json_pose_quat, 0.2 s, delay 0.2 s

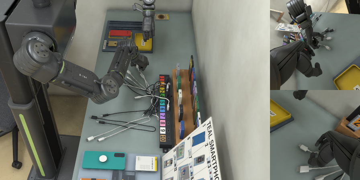R 382 242 35, -24 25 -94, 95 23 -19, 13, tips 14 21 91, 14 58 92, 5 37 63, -8 34 56, -18 33 50. L 411 362 121, 9 0 -100, 3 100 0, 14, tips 14 -21 91, 14 -58 91, 6 -37 63, -8 -34 55, -18 -33 50. Base. Camera 492 -991 1109, -7 70 -71, 99 11 0
{"right": {"position": [0.382, 0.242, 0.035], "rotation": [0.176, -0.619, -0.765, -0.021], "gripper": 0.013, "thumb": [0.014, 0.021, 0.091], "index": [0.014, 0.058, 0.092], "middle": [0.005, 0.037, 0.063], "ring": [-0.008, 0.034, 0.056], "little": [-0.018, 0.033, 0.050]}, "left": {"position": [0.411, 0.362, 0.121], "rotation": [0.044, 0.015, 0.999, -0.001], "gripper": 0.014, "thumb": [0.014, -0.021, 0.091], "index": [0.014, -0.058, 0.091], "middle": [0.006, -0.037, 0.063], "ring": [-0.008, -0.034, 0.055], "little": [-0.018, -0.033, 0.050]}, "base": [0.000, 0.000, 0.000]}

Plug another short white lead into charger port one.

{"right": {"position": [0.381, 0.243, 0.029], "rotation": [0.184, -0.628, -0.756, -0.015], "thumb": [0.014, 0.022, 0.091], "middle": [0.005, 0.037, 0.062], "ring": [-0.008, 0.033, 0.056], "little": [-0.017, 0.032, 0.050]}, "left": {"index": [0.014, -0.058, 0.092]}}
